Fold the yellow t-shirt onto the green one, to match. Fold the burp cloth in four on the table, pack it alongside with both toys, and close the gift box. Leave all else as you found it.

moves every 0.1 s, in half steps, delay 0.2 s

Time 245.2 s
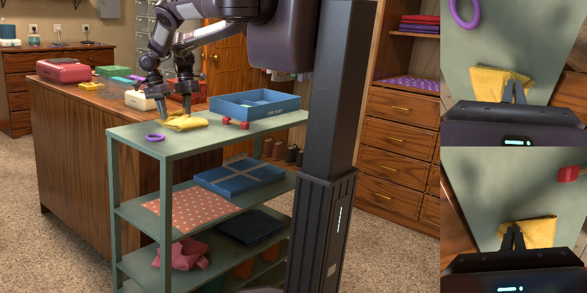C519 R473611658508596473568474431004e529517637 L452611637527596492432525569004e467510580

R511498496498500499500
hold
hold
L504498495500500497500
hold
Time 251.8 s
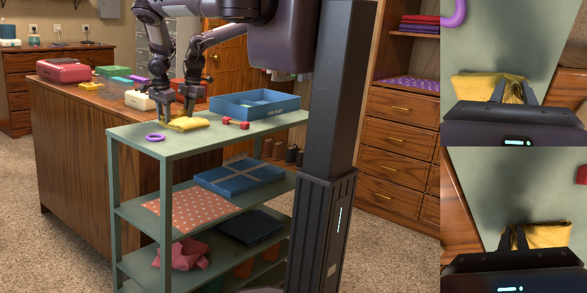C519 R473613658487599494570505429012e550513660 L452613638506599513430495571040e451506564

R495492506512500513531 L495492506514500515500
R496494505509500511500 L496494505509500511500
R499496502 L497496500506500505500
R502498501
L501498498
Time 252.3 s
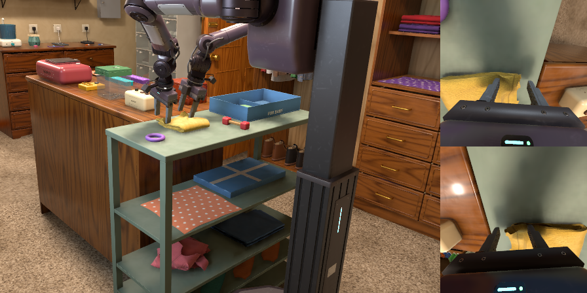C519 R470611660473596508568524431060e556512665 L450612640492596527432475569060e448504558

hold
hold
R503498497502500501500
L503498497
hold
L503498497
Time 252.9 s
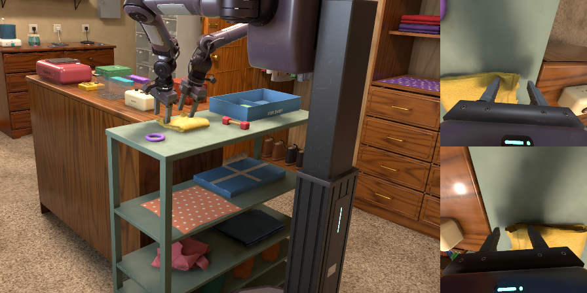C519 R470611661472596508568526431060e556512665 L450611640492596528432474568060e447504557

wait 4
L501498498
R501500498
L501500498
R501500498
R501500498 L501502498
R501500498
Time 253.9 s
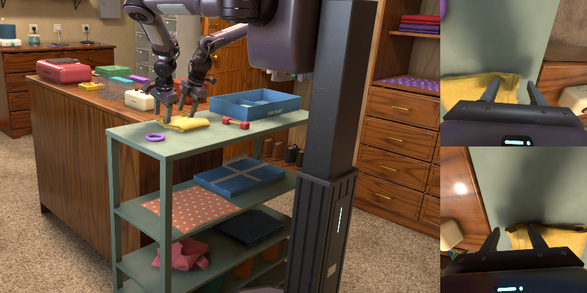C519 R470612661472596509568526431060e556512665 L450611640492596528432474568060e447504557

L503500500
L503500500
R503500500 L501502498
hold
hold
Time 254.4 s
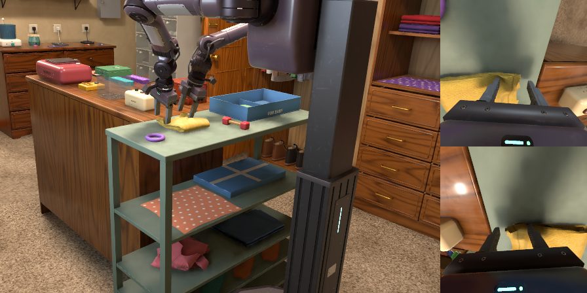C519 R470612661472596508568526431060e556512665 L450612640492596528432474568060e448505558

hold
R505498494 L507498495
R511498488 L511498491
R515498486 L512498486
R516498485 L514498483
R517500483 L517498483
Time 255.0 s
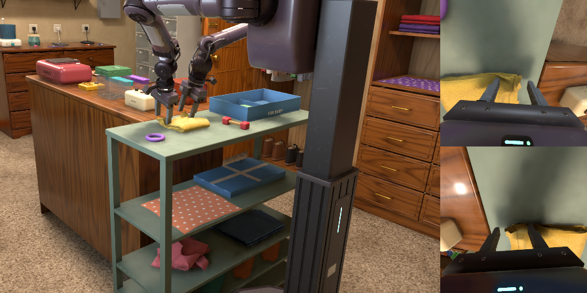C519 R471612660472596508568526431060e557512665 L451612640492596528432474568060e447505557

R519500482 L519498482
R520498480 L520500480
R523498477 L521500479
R524500479 L523498477
R524500476 L525498477
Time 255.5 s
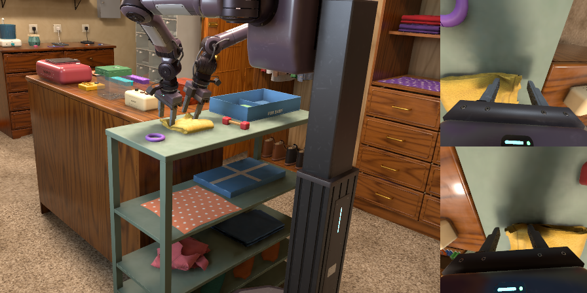C519 R475612655472596509568526431060e560513667 L455612635492596528432474568060e446505554

R524498476 L524500476
R527498475 L525500474e498498496
R527500475 L525498474e498494496
R527500475 L524498476
R525498474 L524500476
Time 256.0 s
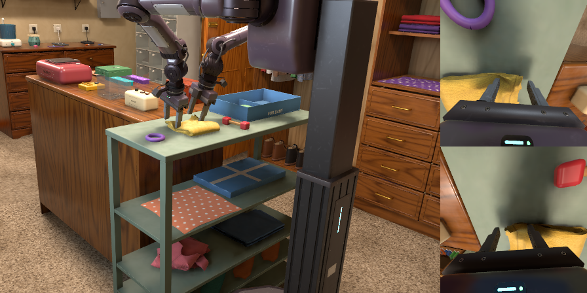C519 R482612649472596509568526431060e564513668 L461612629492596528432474568060e444504551

R525500474 L525500474
R525498474 L527498475
R527498475 L527498475
R525498477e502498501 L524500476
R524500476 L523500477e498498499
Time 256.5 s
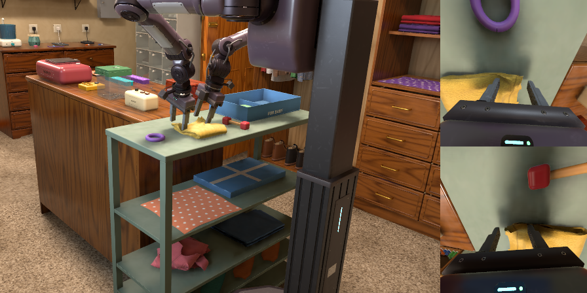C519 R488612642472596509568526431060e567513669 L468612622492596528432474568060e443504548

R521498476 L523498477
R521498479 L521498479
R520500480 L520500480
R519500482 L519498482
R517500483 L517498483
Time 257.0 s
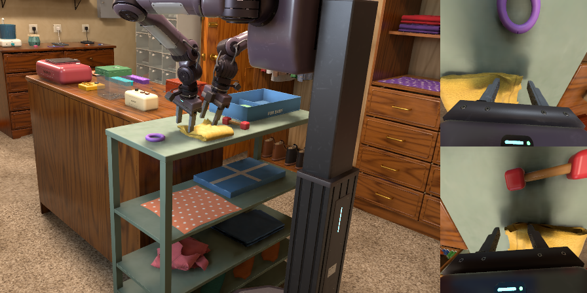C519 R494612636472596509568526431060e569513670 L474612616492596528432474568060e442504547

R517498483 L516500485
R515498486 L515500486
R512500489 L511500488
R508500494 L507500492
hold
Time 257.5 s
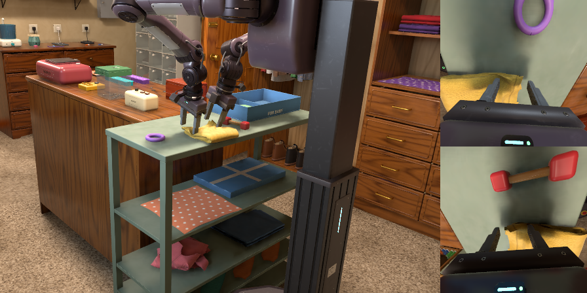C519 R499612632472596509568526431060e570514670 L478612612492596528432474568060e442504545

hold
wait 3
R501498496
hold
R501498498
hold
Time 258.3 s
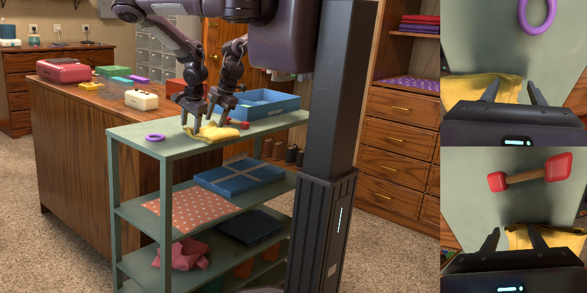C519 R499612631472596509568526431060e570514670 L478612611492596528432474568060e442505545

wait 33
R504498495 L504498495
R505498494 L507498495
R507500492 L507498495
R508500494 L507498492
L505500494
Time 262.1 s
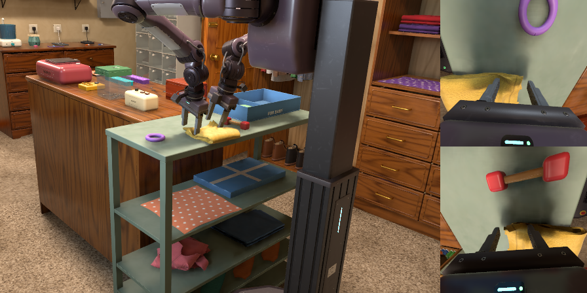C519 R500612631472596509568526431060e571515670 L479612611492596528432474568060e442505545

R503498497 L504500495
R503494497 L501496498
R503490497500500500503 L501490498
R501482498 L498482496
R503472497500500500509 L495476493
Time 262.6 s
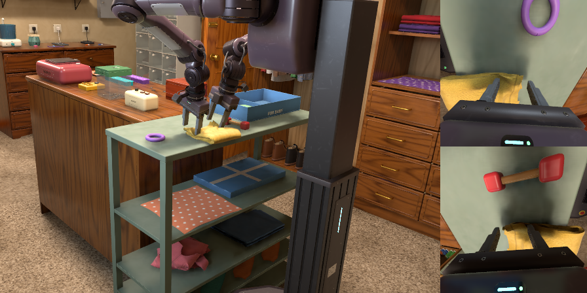C519 R501611630472596509568526431060e571515670 L480612610492596528432474568060e442505545

R505462494e497476503 L492466491e496476486
R506456490502500501508 L492460488e493472483
R507464482505500504500 L488464484e491476479
R510478477506498508506 L484470478499500502500
R509488468508498512500 L478476473
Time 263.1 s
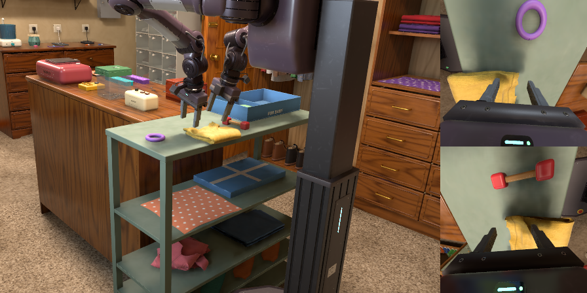C519 R502602628471595509568527431075e571510671 L478604608492596528432474568060e440500541

R512496462511500515507 L475480471497500503500
R511500460511498515500 L474486466497498503500
R513502461511498515506 L472490465497498503500
R512500462511498515500 L469492465497500503500
R513500461511498515507 L471492464495500503500
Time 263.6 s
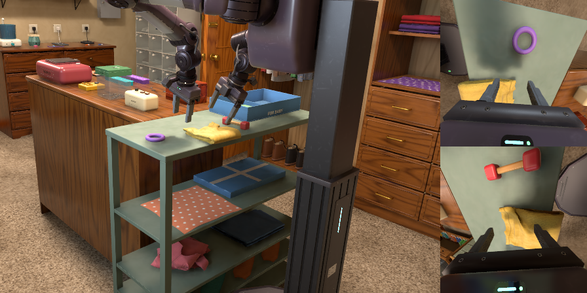C519 R504601619460590517565541436093e568512670 L471598600490596526432474568060e438495532

R513500461511500515500 L471490464495498503500e499490467
R514500462511500515504 L472490465497498503500e500490463
R513504464511498515500e458544460 L471492464497498503500e500494457
R512508462509498514500e462554456 L472492465e501504456
R507512461508498512500e525598471 L475492471497500503500e501512459
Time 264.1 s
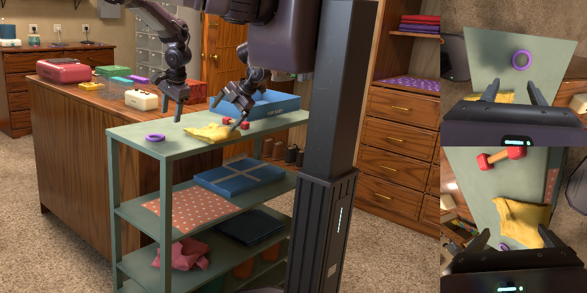C519 R507601609447581525558556441105e558521664 L462596591487596523432474569060e438493520

R511516475508500509500e577606485 L481494476497500503500e502510467
R518522489509502505500e553564488 L484494478497498503500
R516524485509500508500e499520483 L481490476497498503500
R511530475509500511500e465500480 L474492469497500503500
R504538480508500507500e445482481 L469494462497500503500
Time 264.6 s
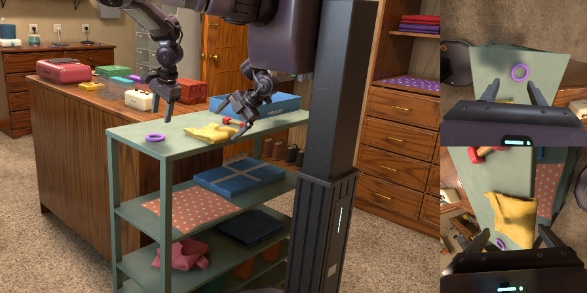C519 R510606602440574531553566447105e565542656 L455594583484597521432474568060e439494509

R498542493505500504500e432466481 L471492464497498503500e510508458
R496536502e436464482 L477492472e509514465
R498524506e454468486 L486494483499500502500e507512477
R502512504e474478493 L497496492499500502500e502506491
R503502503e489490498 L501496498e500502500
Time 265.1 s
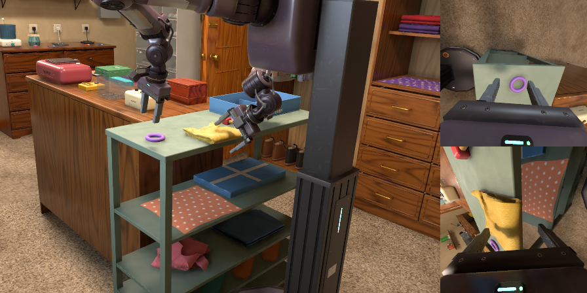C519 R509616599436569535550571450105e552539650 L447593574483597519432474568060e441496497

Re496496499
L503498500
hold
R493500508
R483500520
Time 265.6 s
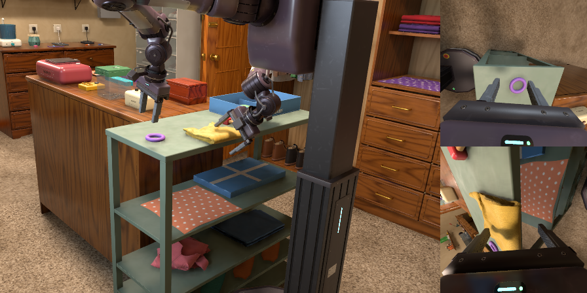C519 R509617600437569534550571450105e549537649 L447593574482597518432474569060e442496495

R479500524
R482498521500500500484
R492486509
R504474498500500500465
R511476494
